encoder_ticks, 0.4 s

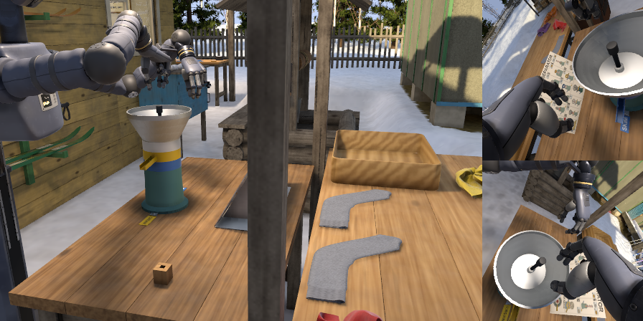R joints 98 16 -72 107 81 -75 36, 436 99 444, 2 3 -100, 54 84 4, 40, tips 15 19 125, 25 74 127, 6 73 126, -10 41 62, -22 39 56. L joints 59 50 -27 95 88 -95 -30, 540 281 385, 5 2 -100, -45 89 0, 34, tips 15 -22 124, 23 -72 126, 6 -71 125, -10 -40 66, -21 -40 59. Torso joints 730. Base. Camera 669 -1314 614, 3 96 -29, 100 -3 -1
3164,2234,1227,3264,2968,1199,2463,40,15,19,125,25,74,127,6,73,126,-10,41,62,-22,39,56,2723,2618,1745,3133,3054,964,1709,34,15,-22,124,23,-72,126,6,-71,125,-10,-40,66,-21,-40,59,730,0,0,2048

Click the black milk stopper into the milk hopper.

3181,2318,1274,3293,3043,1164,2413,50,15,14,124,24,79,125,6,79,125,-10,40,66,-22,39,58,2722,2619,1745,3132,3054,964,1708,34,15,-22,124,23,-72,126,6,-71,125,-10,-40,65,-21,-40,59,730,0,0,2048
